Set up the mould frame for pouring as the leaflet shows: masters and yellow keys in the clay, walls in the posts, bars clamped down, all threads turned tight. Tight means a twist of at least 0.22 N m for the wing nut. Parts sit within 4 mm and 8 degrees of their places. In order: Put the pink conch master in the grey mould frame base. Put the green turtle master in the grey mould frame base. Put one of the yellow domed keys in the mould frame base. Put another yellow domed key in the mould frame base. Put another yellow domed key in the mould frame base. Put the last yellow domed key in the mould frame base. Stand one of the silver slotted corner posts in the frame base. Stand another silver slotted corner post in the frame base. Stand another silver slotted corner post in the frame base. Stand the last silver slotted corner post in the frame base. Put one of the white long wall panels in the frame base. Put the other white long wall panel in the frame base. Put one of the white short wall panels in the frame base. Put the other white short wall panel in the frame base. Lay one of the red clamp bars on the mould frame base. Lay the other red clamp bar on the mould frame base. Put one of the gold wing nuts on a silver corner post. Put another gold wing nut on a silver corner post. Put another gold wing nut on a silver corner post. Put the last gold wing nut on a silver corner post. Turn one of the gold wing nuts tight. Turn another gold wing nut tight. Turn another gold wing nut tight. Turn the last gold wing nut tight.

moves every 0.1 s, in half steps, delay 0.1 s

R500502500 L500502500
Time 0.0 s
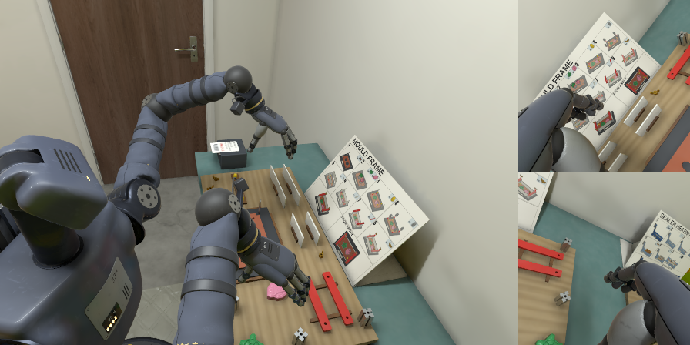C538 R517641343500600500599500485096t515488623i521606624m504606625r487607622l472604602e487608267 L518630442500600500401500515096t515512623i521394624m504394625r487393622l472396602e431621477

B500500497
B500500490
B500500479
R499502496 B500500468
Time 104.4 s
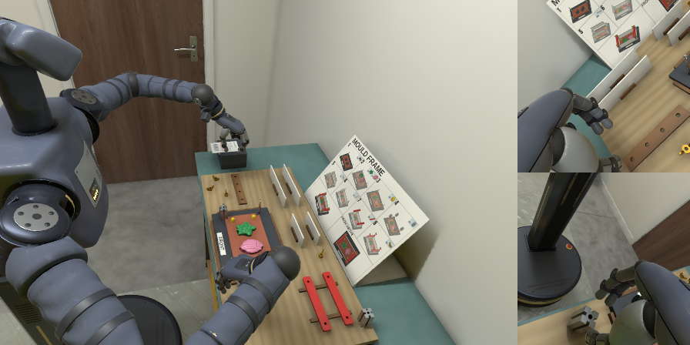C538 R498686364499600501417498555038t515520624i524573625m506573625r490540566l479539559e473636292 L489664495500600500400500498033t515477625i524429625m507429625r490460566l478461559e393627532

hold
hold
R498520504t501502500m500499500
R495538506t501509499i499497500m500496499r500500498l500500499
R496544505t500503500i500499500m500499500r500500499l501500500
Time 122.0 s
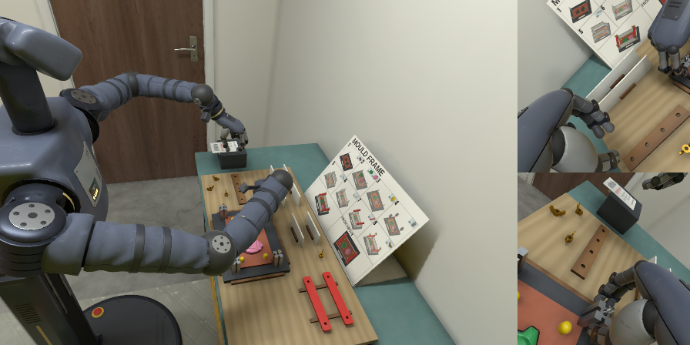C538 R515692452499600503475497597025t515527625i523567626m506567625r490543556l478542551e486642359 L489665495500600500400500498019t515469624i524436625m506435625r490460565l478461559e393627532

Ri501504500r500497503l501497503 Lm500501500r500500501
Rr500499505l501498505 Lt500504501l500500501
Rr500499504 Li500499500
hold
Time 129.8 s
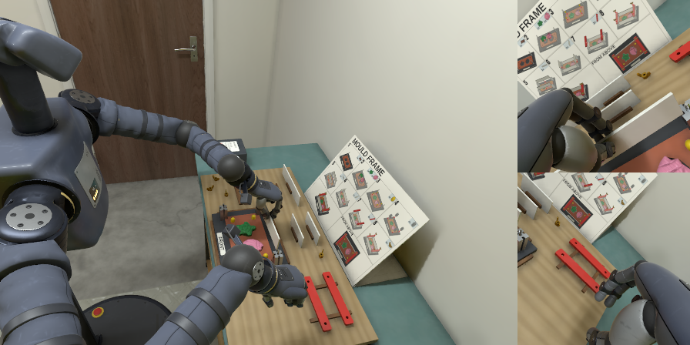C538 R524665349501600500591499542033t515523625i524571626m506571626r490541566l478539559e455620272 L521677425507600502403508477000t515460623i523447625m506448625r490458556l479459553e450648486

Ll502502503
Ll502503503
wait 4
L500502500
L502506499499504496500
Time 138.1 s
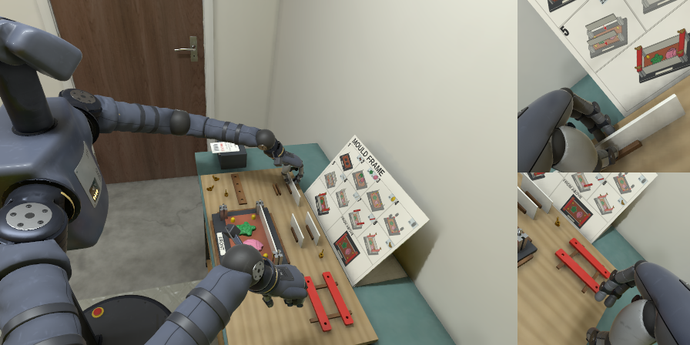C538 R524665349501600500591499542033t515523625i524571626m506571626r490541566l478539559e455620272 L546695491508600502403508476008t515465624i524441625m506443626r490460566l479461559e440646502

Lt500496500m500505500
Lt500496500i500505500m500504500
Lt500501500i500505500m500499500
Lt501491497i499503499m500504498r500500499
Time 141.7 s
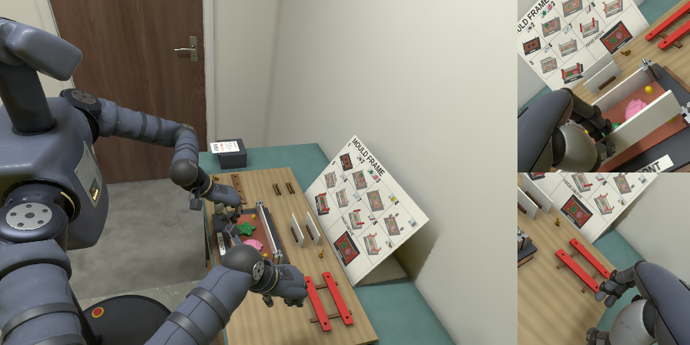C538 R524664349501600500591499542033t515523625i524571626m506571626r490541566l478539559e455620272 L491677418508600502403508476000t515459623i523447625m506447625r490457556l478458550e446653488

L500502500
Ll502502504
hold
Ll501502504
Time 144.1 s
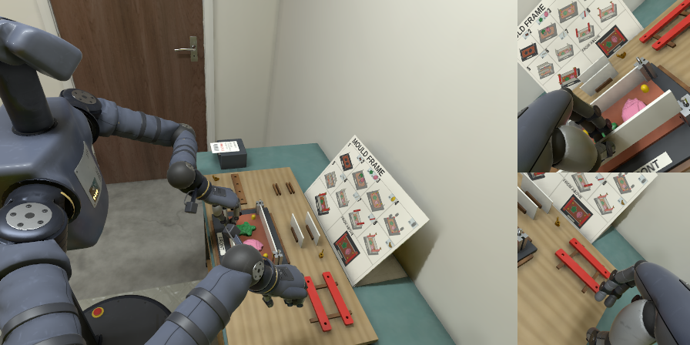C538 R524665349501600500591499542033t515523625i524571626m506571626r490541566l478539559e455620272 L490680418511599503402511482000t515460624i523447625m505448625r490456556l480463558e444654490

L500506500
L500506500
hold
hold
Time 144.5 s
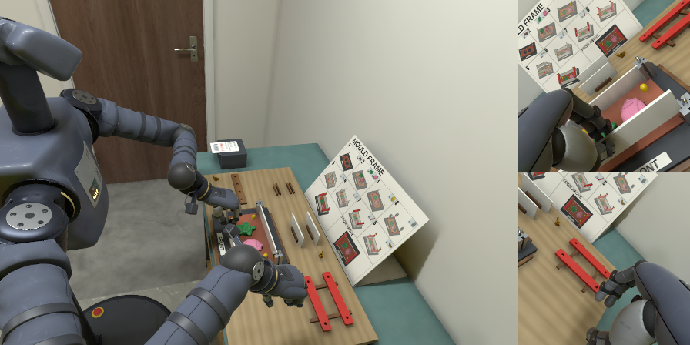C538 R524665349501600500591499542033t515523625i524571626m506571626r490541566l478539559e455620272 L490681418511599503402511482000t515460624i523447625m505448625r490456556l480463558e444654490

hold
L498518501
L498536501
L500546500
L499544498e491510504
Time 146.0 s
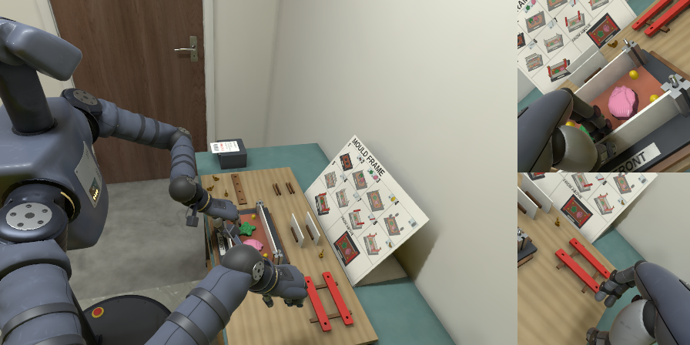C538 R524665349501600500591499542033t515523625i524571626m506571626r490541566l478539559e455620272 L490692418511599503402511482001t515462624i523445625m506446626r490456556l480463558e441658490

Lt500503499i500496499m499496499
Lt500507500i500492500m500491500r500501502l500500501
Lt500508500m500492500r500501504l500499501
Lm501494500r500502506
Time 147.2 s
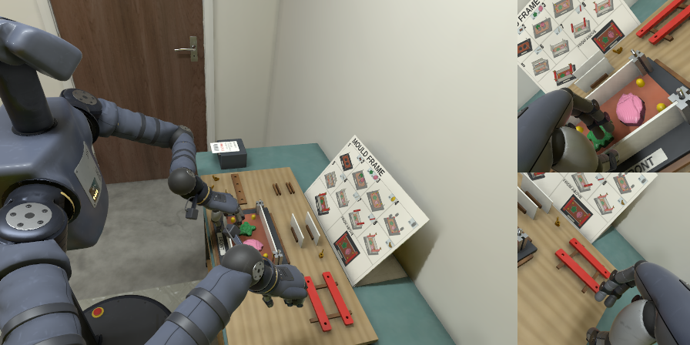C538 R524665349501600500591499542033t515523625i524571626m506571626r490541566l478539559e455620272 L491682418511599502402511482020t515471624i524436625m506436625r490460566l479461559e443655490

L521452504e522468499
L537452509e523462500
L559460515498498501500e520464500
L581478521
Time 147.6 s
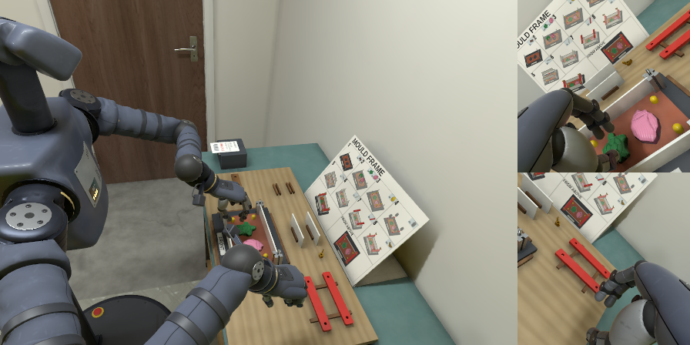C538 R524664349501600500591499542033t515523625i524571626m506571626r490541566l478539559e455620272 L499672420511599502402511481020t515471624i524436625m506436625r490460566l479461559e447648490

L597490525500498503500
L602500526500496503500
L605502526
L606504528500496500500e524472479
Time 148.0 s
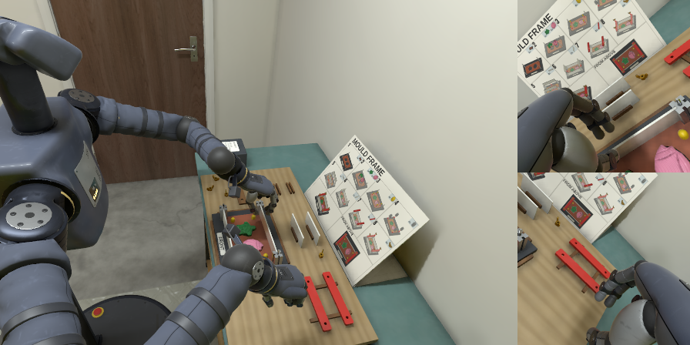C538 R524665349501600500591499542033t515523625i524571626m506571626r490541566l478539559e455620272 L520671425508600502403508479020t515471624i524436625m506436625r490460566l479461559e451644487

L605508526
L602520526499496498500
L584538522
L559560515500498500500
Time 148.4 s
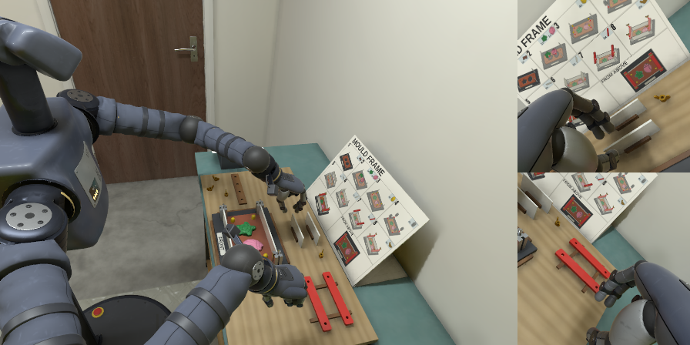C538 R524665349501600500591499542033t515523625i524571626m506571626r490541566l478539559e455620272 L541674430507600502403507477020t515471624i524436625m506436625r490460566l479461559e456641480

L534566509
L514558505
L503538500500500497500
L500518500
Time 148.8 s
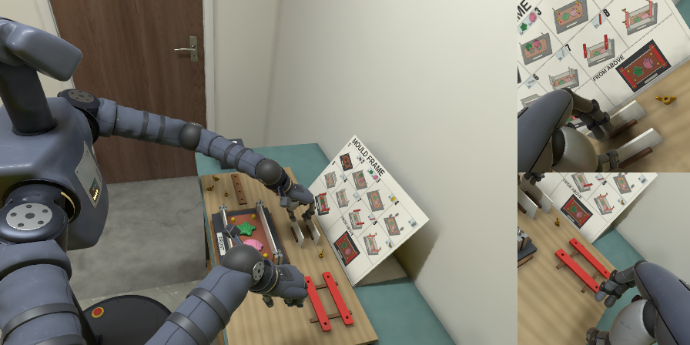C538 R524665349501600500591499542033t515523625i524571626m506571626r490541566l478539559e455620272 L546685432507600502403507476020t515471624i524436625m506436625r490460566l479461559e456645476

hold
hold
L500522503t500498500i500502500m500502500
L500540503t500494499i499503499m500503499r500500499
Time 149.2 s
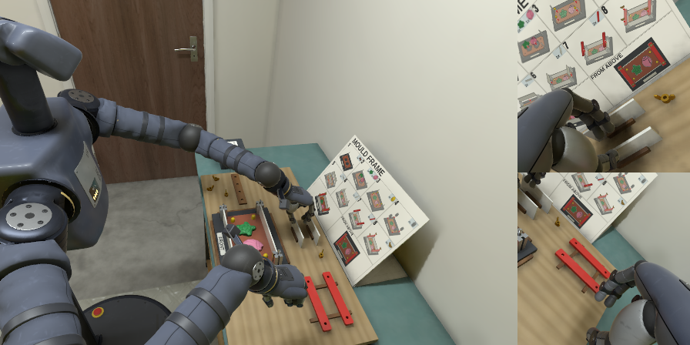C538 R524665349501600500591499542033t515523625i524571626m506571626r490541566l478539559e455620272 L546687432508600502403508476020t515471624i524436625m506436625r490460566l479461559e455646476

L501544502t500498500i500502500m500501500r500499500e496508498
L500538500t501494499i499503500m500503499r500500499
L500522500t502485495i499507498m500507497r500500497l500499498
Lt500499500i500501500m500501500r500500501l500499500
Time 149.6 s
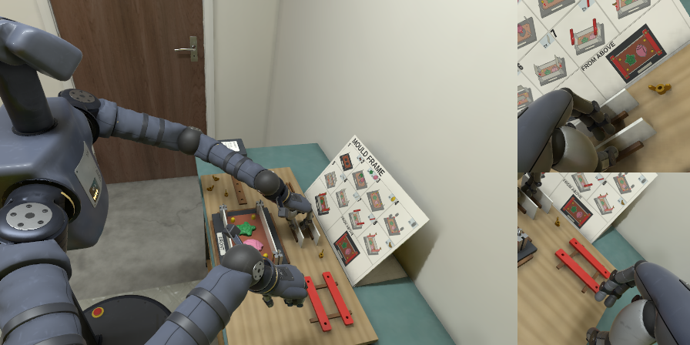C538 R524665349501600500591499542033t515523625i524571626m506571626r490541566l478539559e455620272 L546695432507600502403508476007t516462622i523441625m506441624r490460565l479461559e455648475

L500502500t499506502i501497501m500497502l500500501
Lt498511504i501495502r500500502
L500500500t499508502i500496501m500496501
L500488500t500504500
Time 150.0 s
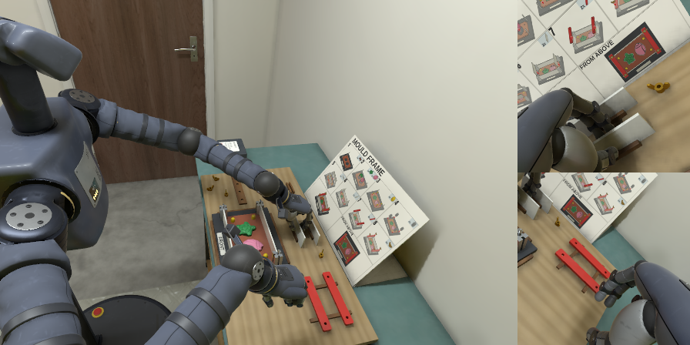C538 R524665349501600500591499542033t515523625i524571626m506571626r490541566l478539559e455620272 L546695432507600502403508476017t515469625i524437626m506438625r490460566l478461560e455648475

L500474500
L498466501
L498464501
L500460500
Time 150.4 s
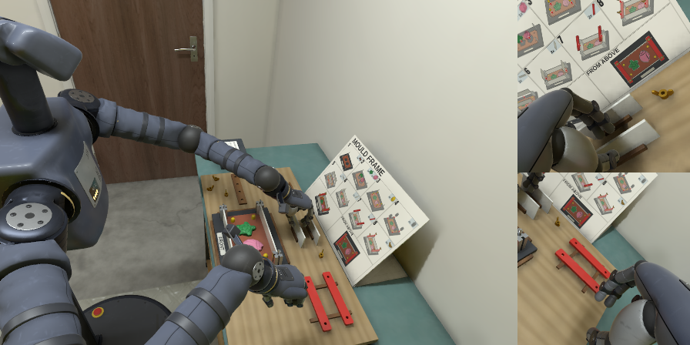C538 R524665349501600500591499542033t515523625i524571626m506571626r490541566l478539559e455620272 L546688432508600502403508476020t515471624i524436626m506436625r490460566l478461560e455645476

L503454500
L503446500
L504448502
L504494502
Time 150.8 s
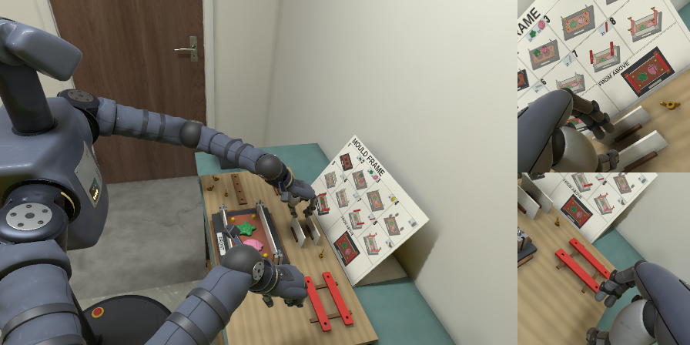C538 R524665349501600500591499542033t515523625i524571626m506571626r490541566l478539559e455620272 L547677432508600502403508476020t515471624i524436626m506436625r490460566l478461560e457641477

L504544502e499510496
L503558500500498500500e496514495
L503542500
L500522500
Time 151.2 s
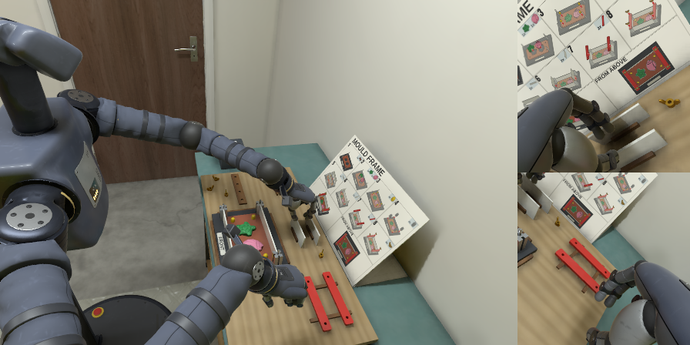C538 R524665349501600500591499542033t515523625i524571626m506571626r490541566l478539559e455620272 L548685432508600502403508475020t515471624i524436626m506436625r490460566l478461560e456643476

hold
hold
hold
L498522501i500502500
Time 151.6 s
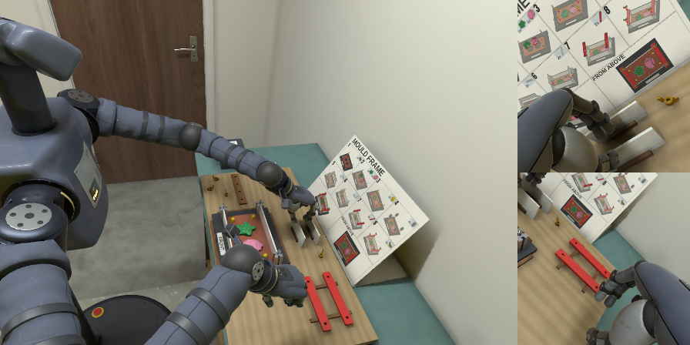C538 R524665349501600500591499542033t515523625i524571626m506571626r490541566l478539559e455620272 L548686432508600502403508475020t515471624i524436626m506436625r490460566l478461560e456644476

L498540501t501495499i500504499m500503499r500500499l500500499
L500546500t500498500i500501500m500502500r499500500l501500500
L500536500t501494499i500503499m500503499r500500499l501500499
L499522498t501490497i499505498m500505498r500500497l501500498
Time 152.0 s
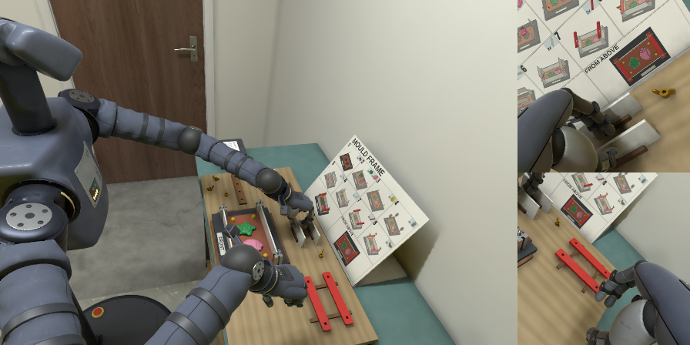C538 R524665349501600500591499542033t515523625i524571626m506571626r490541566l478539559e455620272 L548694432507600502403508476015t515468624i524439625m506438625r490460566l479461559e455647474

L500508500t500501501i500499500m500499500r500500501l500500501
Lm500498501r500500501l500500501
Lt499506502
L500502500t500498500i500503500m500503500
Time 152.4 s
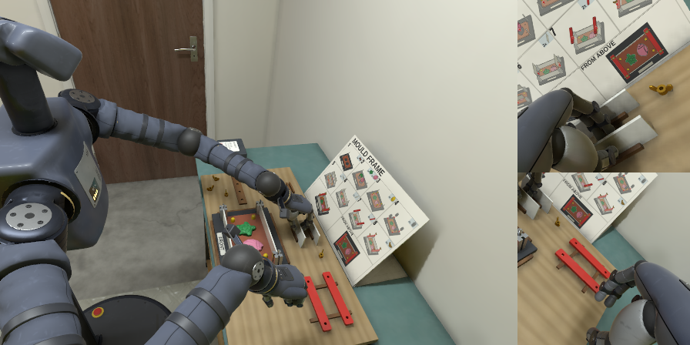C538 R524665349501600500591499542033t515523625i524571626m506571626r490541566l478539559e455620272 L547695432508600502403508476015t515468624i524438625m506438625r490460566l479461560e455648474

Lt500494500i500505500m500504500
Lm500505500
Lt500496500i500505500m500504500
Lt500497500i500505500m500505500
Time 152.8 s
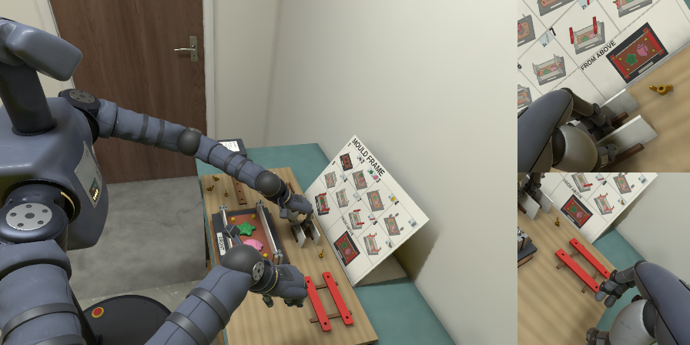C538 R524665349501600500591499542033t515523625i524571626m506571626r490541566l478539559e455620272 L547695432508600502403508475005t515463625i524443625m506443625r490460566l479461560e455648474

Lt500501500i500505500m500505500
L500500500t500501500i500505500m500505500
L500488500t501490497i499504498m500502498
L500472500t503473489i497509495m499508495r500499498l500499498
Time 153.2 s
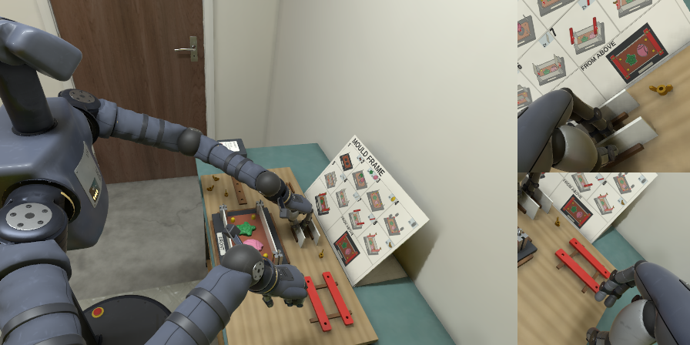C538 R524665349501600500591499542033t515523625i524571626m506571626r490541566l478539559e455620272 L547694432508600502403508475001t515464625i524448626m506448625r490460566l479461560e455647474

L501464502t505460479i496515492m499514491r500500497l501500497
L500462500t506461477i496519490m498517489r500500497l501500497
L498462501t506462478i495520490m500518489r500500497l501500498
L498458501500502500500m500518489r500500497l500500498
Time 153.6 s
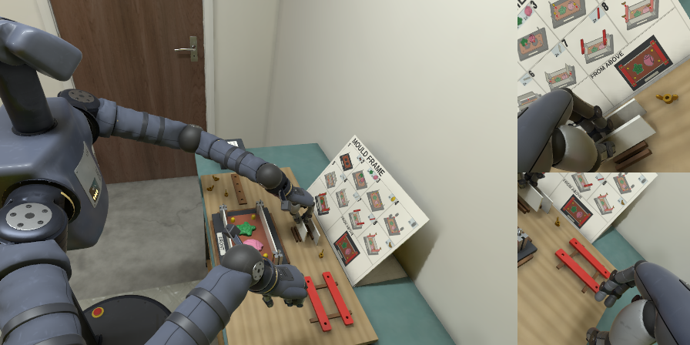C538 R524665349501600500591499542033t515523625i524571626m506571626r490541566l478539559e455620272 L547685432508600502403508475000t515459624i522446625m506447624r490460562l479461556e456644476

L494454502500506500500t505463479r500500497l500500498e505474516
L488450504500512500500r500500497l500500498e501472527
L473450511500524500500e488480547
L459456516498538501500r500499497l500499498e475486564
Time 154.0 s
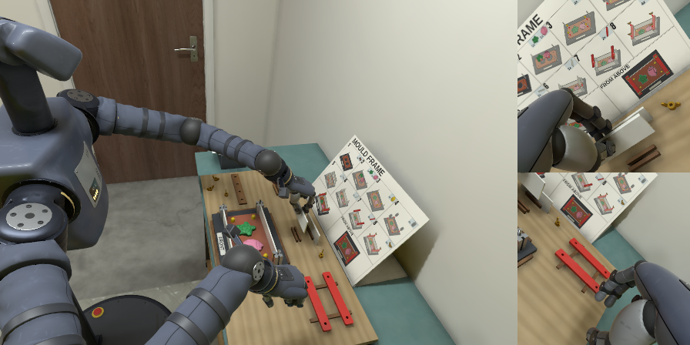C538 R524665349501600500591499542033t515523625i524571626m506571626r490541566l478539559e455620272 L544675433508600501401508485000t515459624i523447625m506447624r490460559l479461554e455640482

L447470520498550501500e464492575
L440486523500558500500e455496579
L435498524500562500500r499499499l500499499
L433498524498564501500
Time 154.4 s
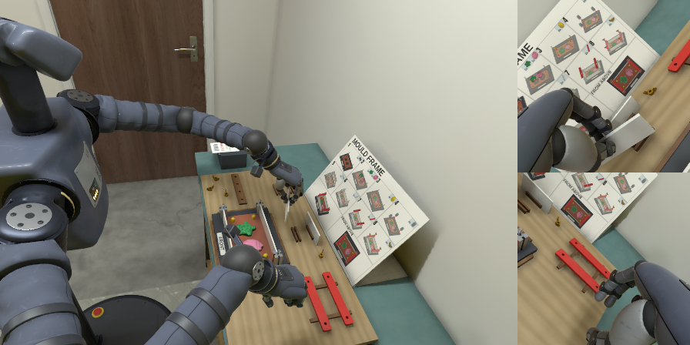C538 R524665349501600500591499542033t515523625i524571626m506571626r490541566l478539559e455620272 L532670438508600499404508526000t515459624i523447625m507447624r490459557l478459552e446639498

L433498524498564501500
L434500522498564501500r500498499l500499499
L434500522498564501500
L435498524498564501500
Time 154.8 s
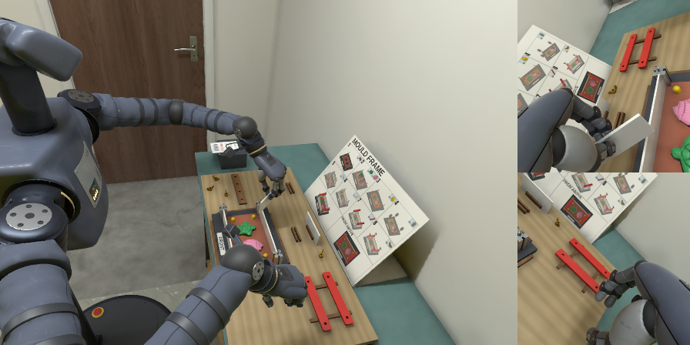C538 R524664349501600500591499542033t515523625i524571626m506571626r490541566l478539559e455620272 L518669443506600495426508567000t515459624i523447625m507447624r490457556l478458551e436639509

L435502524498564501500
L437504523498562501500
L440520520500556503500
L450534517500548503500
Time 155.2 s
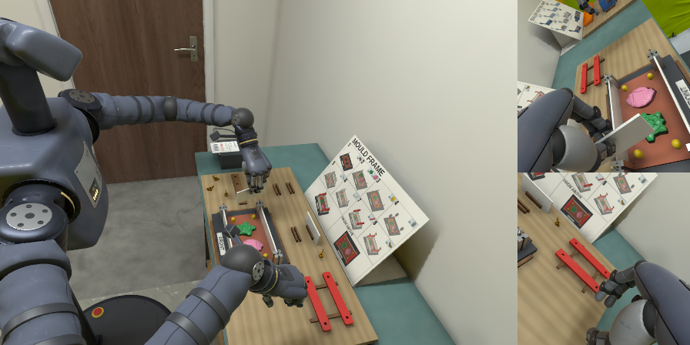C538 R524664349501600500591499542033t515523625i524571626m506571626r490541566l478539559e455620272 L504670447504600493462508592000t515459624i523447625m507447624r490457556l478458551e430640514

L470542510498530501500
L488540504498512501500
L496526501501504502500
hold
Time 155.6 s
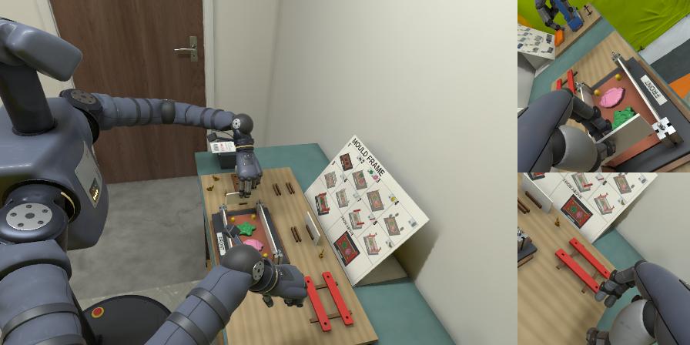C538 R524665349501600500591499542033t515523625i524571626m506571626r490541566l478539559e455620272 L500677449502600492476508597000t515459624i523447625m507447624r490457556l478458551e428643514

hold
hold
Lt505464479l502502504
hold
Ll502502504
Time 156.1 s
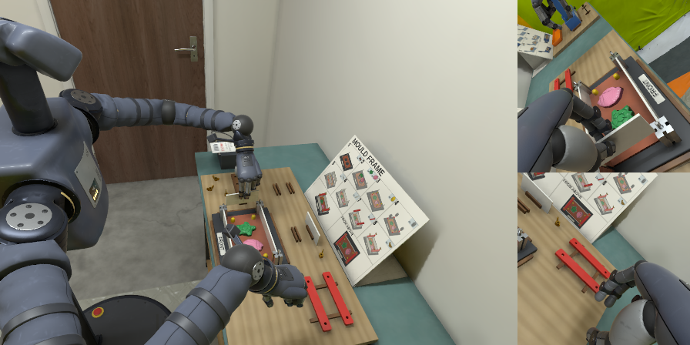C538 R524665349501600500591499542033t515523625i524571626m506571626r490541566l478539559e455620272 L500677449502600493476507597000t515459624i523447625m507447624r490457556l479459553e428643514

Ll502502503
Ll502503503
hold
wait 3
L500504500497502500500
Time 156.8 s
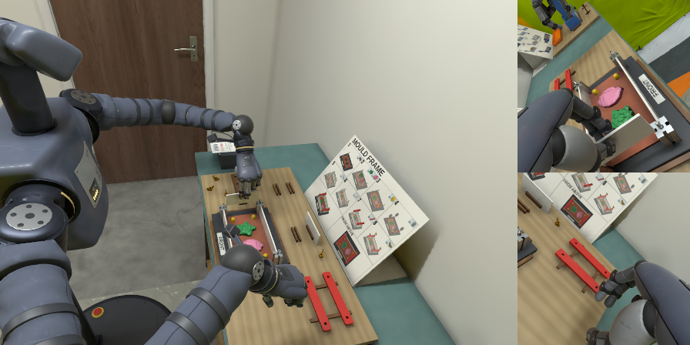C538 R524665349501600500591499542033t515523625i524571626m506571626r490541566l478539559e455620272 L500677449502600493476507597000t515459624i523447625m507447624r490457556l480463557e428643514

L501506502494504499500
L501508502493504500500
L502508499491506502500
L502508499
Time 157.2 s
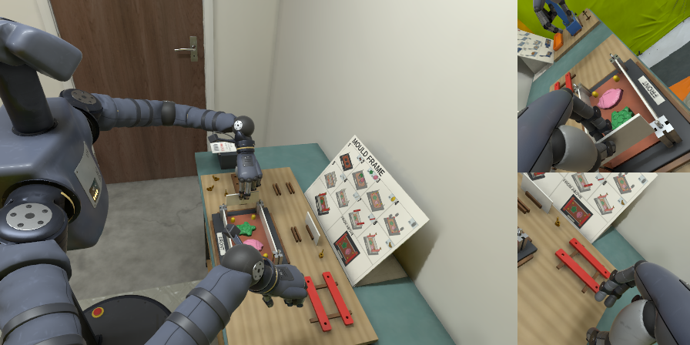C538 R524664349501600500591499542033t515523625i524571626m506571626r490541566l478539559e455620272 L500679449501599488479512597000t515459624i523447625m507447624r490457556l480463557e428645513

L499508498497502500500
L499508498
hold
L500504500
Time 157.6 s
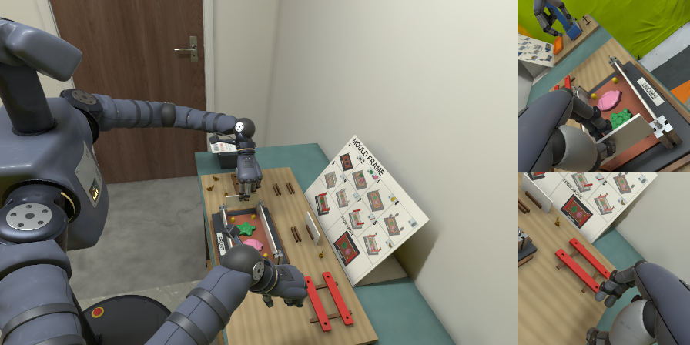C538 R524664349501600500591499542033t515523625i524571626m506571626r490541566l478539559e455620272 L500680448501599486480514597000t515459624i523446625m507447624r490457556l480463557e428646513

L500504503
L500506503
L500506500
hold
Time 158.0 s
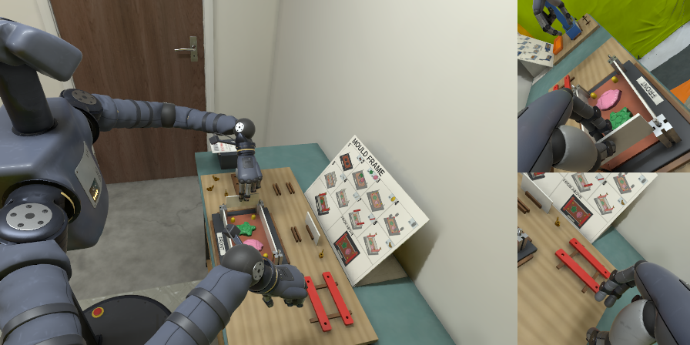C538 R524665349501600500591499542033t515523625i524571626m506571626r490541566l478539559e455620272 L500680449501599486480514597000t515459624i523446625m507447624r490457556l480463557e427646513

L500506500
L500506500
hold
hold
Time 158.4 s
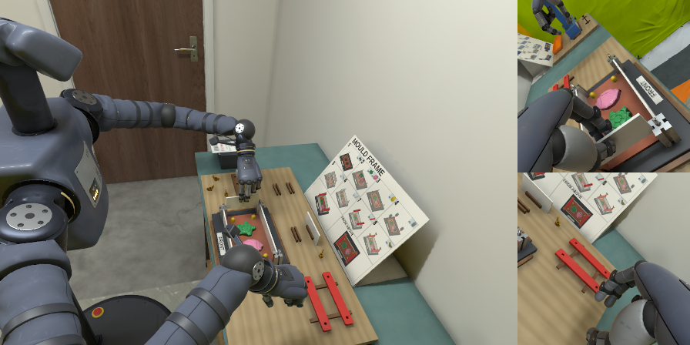C538 R524665349501600500591499542033t515523625i524571626m506571626r490541566l478539559e455620272 L500681448501599486480514597000t515459624i523446625m507447624r490457556l480463557e427646513

L500520500
L500536500e499504498
L500546500
L498542501
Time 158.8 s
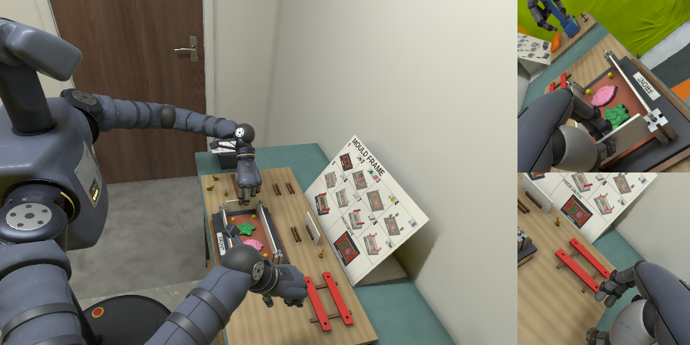C538 R524664349501600500591499542033t515523625i524571626m506571626r490541566l478539559e455620272 L500687448501599486480514597000t515459624i523446625m507447624r490457556l480463557e427648512

L498534501
L500522500
L500512500
hold
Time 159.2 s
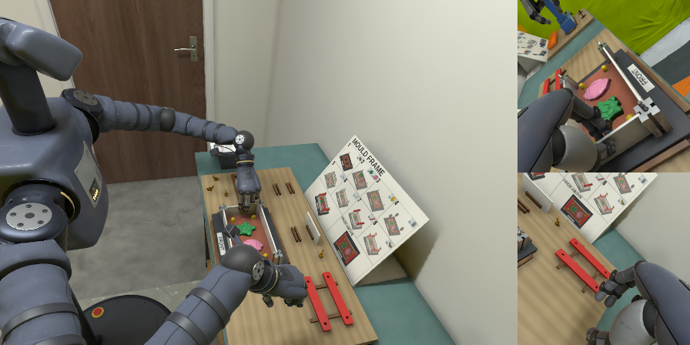C538 R524664349501600500591499542033t515523625i524571626m506571626r490541566l478539559e455620272 L500692448501599486480514597000t515459624i523446625m507447624r490457556l480463557e426650511

hold
Lt502480492i498511496m499509495l500501501
Lt500501500i500501500m500501500l500500501
Lt500502500i500499500m500499500l500499500
Lt500502500i500497500m500497500l500499499
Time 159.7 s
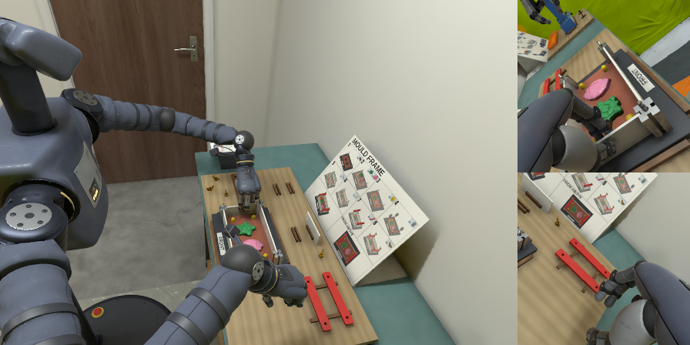C538 R524664349501600500591499542033t515523625i524571626m506571626r490541566l478539559e455620272 L500692448501599486480514597000t515461624i523446626m507446625r490457556l480464558e426650511

Lt500502500i500496500m500496500
Lt500507500i500492500m500492500r500501502l500500501
Lt500508500i500492499m500492500r500502506l500499501
Lr500501504
